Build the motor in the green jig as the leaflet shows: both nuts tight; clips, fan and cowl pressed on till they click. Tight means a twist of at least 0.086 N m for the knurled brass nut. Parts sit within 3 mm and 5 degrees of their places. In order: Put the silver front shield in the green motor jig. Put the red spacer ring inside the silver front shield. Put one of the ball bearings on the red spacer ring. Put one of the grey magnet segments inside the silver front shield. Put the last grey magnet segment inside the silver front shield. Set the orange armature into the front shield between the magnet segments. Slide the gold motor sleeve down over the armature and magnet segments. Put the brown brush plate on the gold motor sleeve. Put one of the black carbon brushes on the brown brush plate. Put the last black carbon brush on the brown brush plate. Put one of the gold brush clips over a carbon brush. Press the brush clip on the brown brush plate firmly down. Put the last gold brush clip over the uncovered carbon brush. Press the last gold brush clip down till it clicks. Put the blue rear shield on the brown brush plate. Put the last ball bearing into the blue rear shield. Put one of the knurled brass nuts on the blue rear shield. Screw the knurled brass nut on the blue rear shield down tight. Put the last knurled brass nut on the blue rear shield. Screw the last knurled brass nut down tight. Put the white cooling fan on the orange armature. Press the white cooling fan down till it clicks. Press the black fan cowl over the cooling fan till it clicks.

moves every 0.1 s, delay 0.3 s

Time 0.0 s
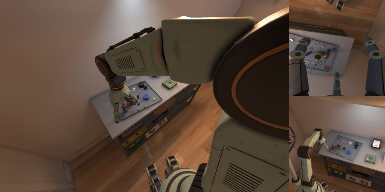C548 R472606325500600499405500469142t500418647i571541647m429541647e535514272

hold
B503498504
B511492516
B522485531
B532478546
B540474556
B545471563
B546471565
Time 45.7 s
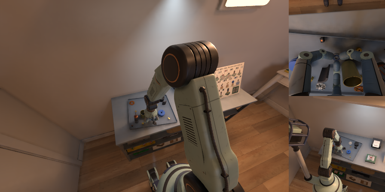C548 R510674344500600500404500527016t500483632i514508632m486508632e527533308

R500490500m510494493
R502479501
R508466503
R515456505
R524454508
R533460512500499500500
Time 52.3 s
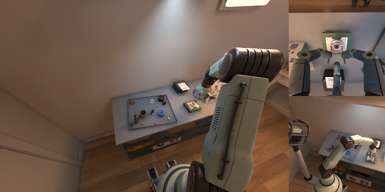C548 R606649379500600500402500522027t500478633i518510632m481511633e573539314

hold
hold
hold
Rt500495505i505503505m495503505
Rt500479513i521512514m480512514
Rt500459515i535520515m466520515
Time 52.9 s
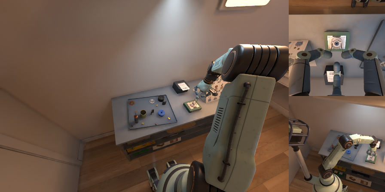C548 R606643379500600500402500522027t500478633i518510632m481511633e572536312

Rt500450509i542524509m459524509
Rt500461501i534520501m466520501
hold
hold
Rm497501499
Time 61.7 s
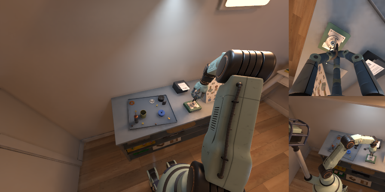C548 R604651384500600500470500595005t500488647i509505646m492505646e573542317

hold
R499502503497501499500
R499504505495502498500
R499505504496502498500
R500504501
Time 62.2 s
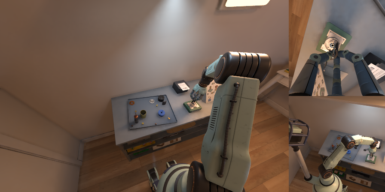C548 R604655385500600499470501595005t500488647i509505646m492505646e573544319

R500503500
R500503499
R500502499
R501501499
R501501499
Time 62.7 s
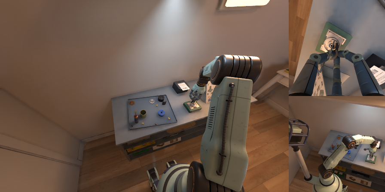C548 R604657386502600495472506596005t500488647i509505646m492505646e573547322

R500503499
R500503500
R500503501
hold
hold
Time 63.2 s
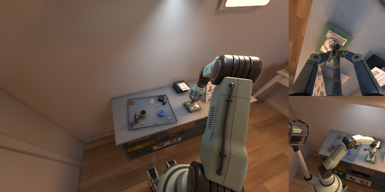C548 R604658385502600495472506596005t500488647i509505646m492505646e573548322

hold
Rt500504498i499498499m501497499
Rt500501500i499500500m501500500
Rt500498500i502501500m498501500
Rt500498500
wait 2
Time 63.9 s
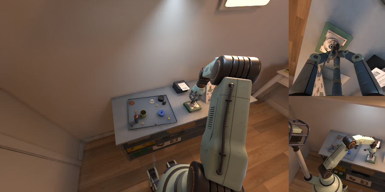C548 R604659385502600495472506596005t500488647i509505646m492505647e573548322

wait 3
R500499500
R500494500
R500486500
R500476500
R500467500m499501500
R500465500
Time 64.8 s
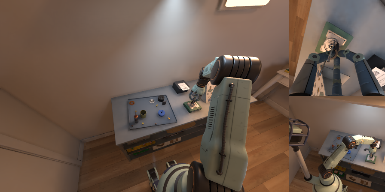C548 R604658385502600495472506596009t500486647i511506646m490506646e573548322

R500472500i501501500
R500483500
R500493500m499500500
hold
R500500500
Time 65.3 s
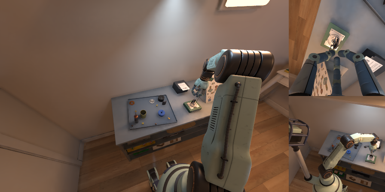C548 R604642386502600495472505596010t500486647i511506646m489506646e572541317

hold
R496498500500498500500t500496499i504502500m496503500
R490494500500494500500
R478493500501490501500t500497500i503502501m497502500
R464495500501485501500
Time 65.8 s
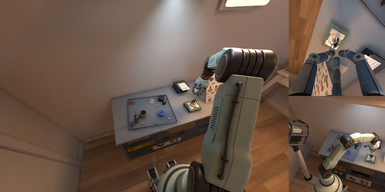C548 R604640385502600495472506596011t500486647i512507646m488507646e571540316

R454498500501481500500
R450499500501479500500
R450500500500479501500
R450501500500479501500
R451503500501479501500
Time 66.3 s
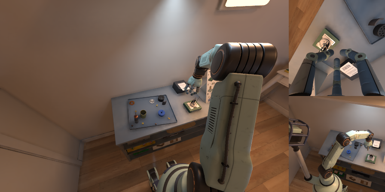C548 R586638385503600497448504585019t500482647i515509647m485509646e564536313

R451507500501479502500
R453513500500479502500
R456522500500479502500
R464531500500479502500
R475538500501480501500
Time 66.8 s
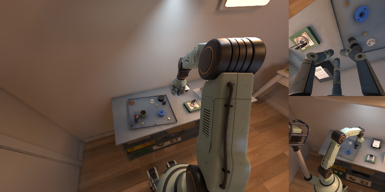C548 R560640385502600499419502558019t500482647i515509647m485509646e552532311

R486537500501484501500
R495529500500490501500
R499518500500495501500
R500507500
hold
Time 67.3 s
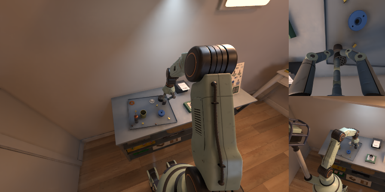C548 R545658384500600500404500527019t500482647i515509647m485509646e546538317

hold
hold
R499508501500503500500
R498515501500505500500
R498515500
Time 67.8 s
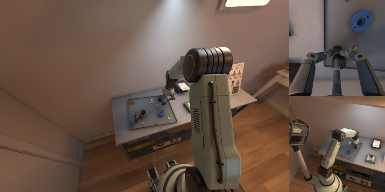C548 R545661385500600500403500524019t500482647i515509647m485509646e546541319

R499512500
R500507500
hold
hold
hold
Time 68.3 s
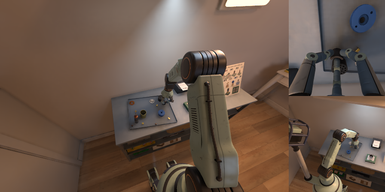C548 R544667385500600500404500528019t500482647i515509647m485509646e545544322

Rt500506500i495497500m504498500
hold
Rt500506500i495497500m504498500
Rt500506500i495497500m504497500
Rt500506500i495497500m504497500
Rt500502499i494497499m500499500
Rt500503498i496498497m504498498
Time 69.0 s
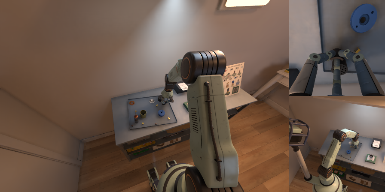C548 R544667385500600500404500528010t500488647i511506647m488507646e545544322

R500500500t500506496i493496495m508495495
Rm509495495
hold
R500497500i494498497
R500492500
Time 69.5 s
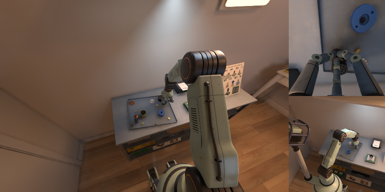C548 R544667385500600500404500528004t500491647i508504647m489506647e545544322

R500488500
R500487500
R500490500
hold
hold
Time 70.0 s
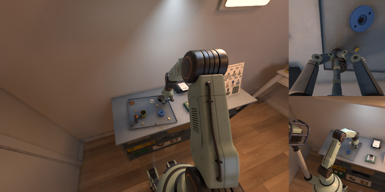C548 R544664385500600500404500528003t500492646i507504646m489506647e546542321

hold
R501490500i494499497
R502479500
R504465499
R509456498
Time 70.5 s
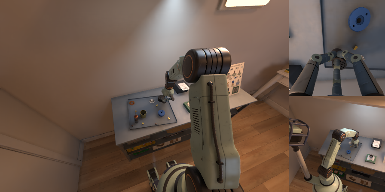C548 R544662385500600500404500528003t500492646i507504646m489506647e546541320

R517453496500499500500
R524455496
R533463495
R540471493499499500500
R546479492
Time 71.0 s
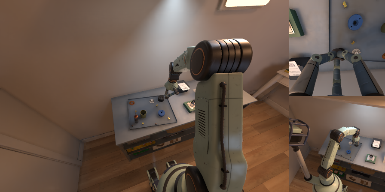C548 R549643384500600501404500528003t500492646i507504646m489506647e548532311

R550487491500499499500
R552494491500499499500t499504498i494500497m508494495
R551498491
R552500491499499499500
R552501491t499502499i497500499m506496496
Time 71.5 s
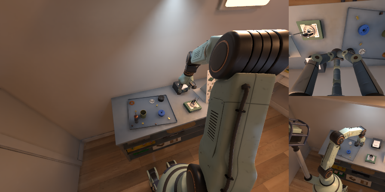C548 R571628380499600500404499526003t500492646i507504646m489506647e556526304

R551505492500499500500m507496496
R547512492
R530528495500499499500
R512543498t499503499i495500498m508495496
R501546500t499504499
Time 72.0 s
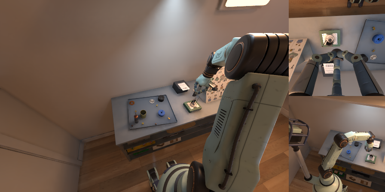C548 R599629376499600500403499525004t500492646i507505646m489506646e567528305

R499541500t499504498i494499497m509494495
R499532500t499504498
R499523500t499504498
R499512500t499504498i495499498
Rt499502499i497500499m507496497
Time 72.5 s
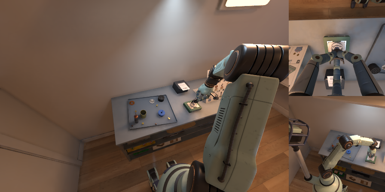C548 R607649375500600500403500524004t500492646i507505646m489506646e573536312

hold
hold
Rm507495496
R501500500501500500500
R501502498503500501500
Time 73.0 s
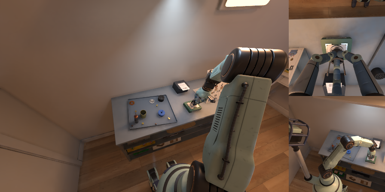C548 R607655375500600500403500524004t500492646i507505646m489506647e574539314

R501504497505500501500
R501504498504500500500
R500504499
R500504500
R500504500
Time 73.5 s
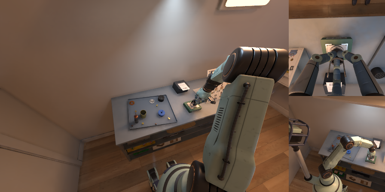C548 R607656374499600504403498524004t500492646i508505646m489506647e575538313

R500502501
hold
R499501501
R500502501
R500503500
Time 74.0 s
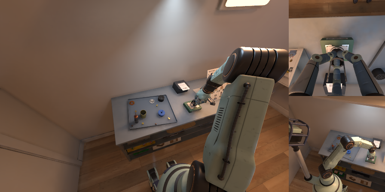C548 R607658374499600505403498524004t500492646i508505646m489506647e575539313

R500503500
hold
hold
Ri497500499m505497497
Rt500501500i499500500m502499499
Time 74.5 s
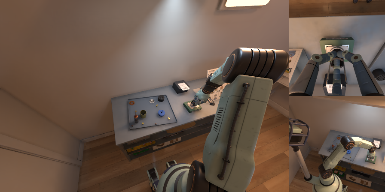C548 R607659375499600505403498524004t500492646i508505646m489506647e575539314

Rt500499500i501501500m499501500
Rt500497500i503502500m497501500
Rt500497500m498501500
hold
Rm501499500
Rt500498500i501501500m502499500
hold
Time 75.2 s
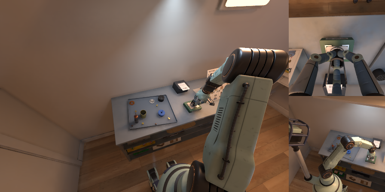C548 R607659375499600505403498524009t500489647i510506646m487507647e575539314

R500499499i501500500
R500497499
R500490500
R500481500
R500471499
R500464500
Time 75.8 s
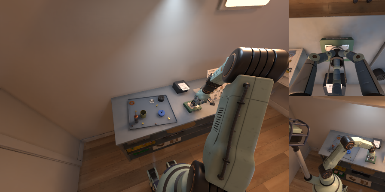C548 R607658374499600505403498524011t500487647i511507647m488507647e575539314

R500467500
R501476500
R501489500
R500497500
hold
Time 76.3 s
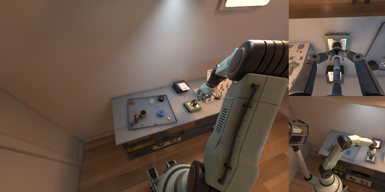C548 R607642374500600506403498524011t500487647i512506647m488507647e572532308

hold
R496492499t500491500i508505500m492505500
R489485497
R474484494
R460488490
R452493488
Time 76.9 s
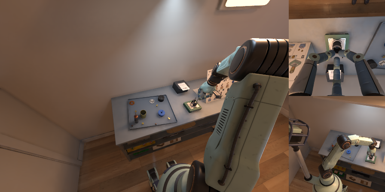C548 R607639374499600505403498524014t500485647i513507647m487507647e571531306

R449498488499501500500
R449500488
R449500488499500501500
R450500488499500501500
R450500488
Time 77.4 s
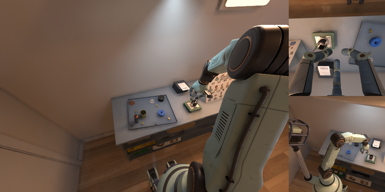C548 R586634369500600505403499524029t500478647i519511647m480511647e560523298

R449500488499500501500
R449500488
R450500488499501501500
R450500488
R449500488499500501500
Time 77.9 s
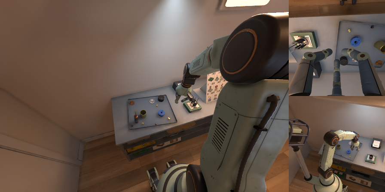C548 R558634362500600504403499525029t500478647i519511647m480511647e550518291

R449500488499500501500
R450500488
R450500488499500501500
R449500488
R450500488499501501500
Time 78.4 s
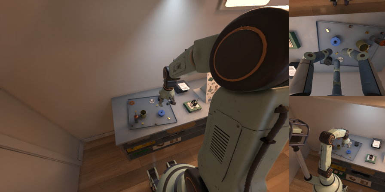C548 R531634355500600503403500526029t500478647i519511647m480511647e542516286

R449500488499501501500
R450500489
R450501489499500501500
R454503489
R467509492499500501500
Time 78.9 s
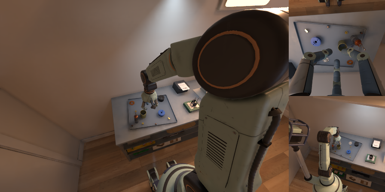C548 R504634347500600502404500527029t500478647i519511647m480511647e535517285

R483513496
R494509499
hold
hold
R502507500
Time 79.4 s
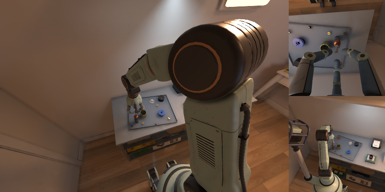C548 R484637342500600500404500527029t500478647i519511647m480511647e526521288

R502514500
R502519500
R502521500
R501522500
R500522500
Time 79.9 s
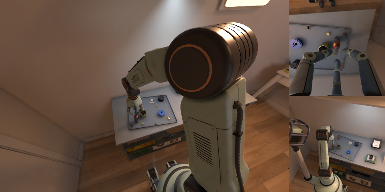C548 R484641342500600500404500527029t500478647i519511647m480511647e525522290

R500516500
R500510500
R500505500
hold
hold
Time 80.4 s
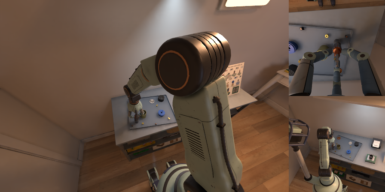C548 R484652342500600500404500527029t500478647i519511647m480511647e522526295

hold
Rt500505500i491495500m505497500
hold
Rt500505500i495497500m505497500
Rt500505500i497498500m505497500
Rt500505500m505497500
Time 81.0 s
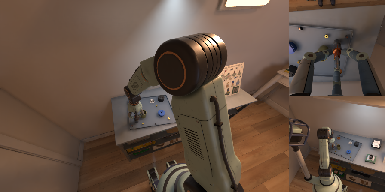C548 R484653342500600500404500527023t500480647i516509647m482510647e521526296

Rt500506498i491495496m508495496
Rt500510495i485491491m513492492
Rt500508495i486492492m511493493
Rt500507496i489494494m509495494
Rt500506497i490494495m509496495
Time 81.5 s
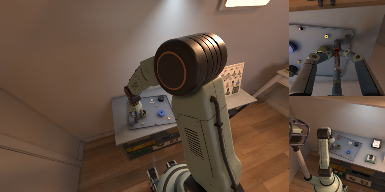C548 R484653342500600500404500527012t500486647i511507647m488507647e521526296

Rt500507496i490494494
Rt500508496i488493493m511494494
hold
Rt500509496i487493493
R500495500m512494493
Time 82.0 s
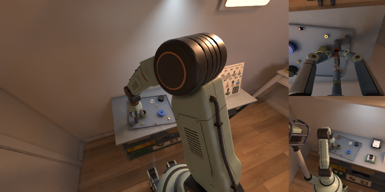C548 R484653342500600500404500527011t500486646i511506647m488507646e521526296

R500489500
R500483500
R500478500t500509495i487492492m512493493
R500477500t500511495i485491491m514492492
R501481499t500512494i484490490m515492491
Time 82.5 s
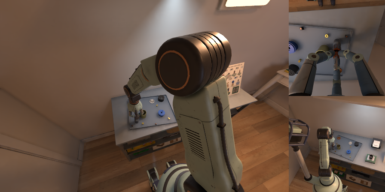C548 R484650342500600500404500527011t500486646i510506646m488507646e522526295

R500487500i483490489m516491490
R500494500t500513493
hold
hold
hold
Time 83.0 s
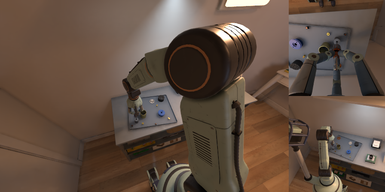C548 R484641342500600500404500527010t500486646i510506646m488506646e525522290

R501489500
R503477501
R512464504
R522458507
R534461510
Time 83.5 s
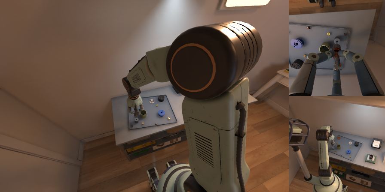C548 R485638342500600500404500527010t500486646i510506646m488507646e526521289

R544469512
R550479514500499499500
R551487515
R553492516
R554496516
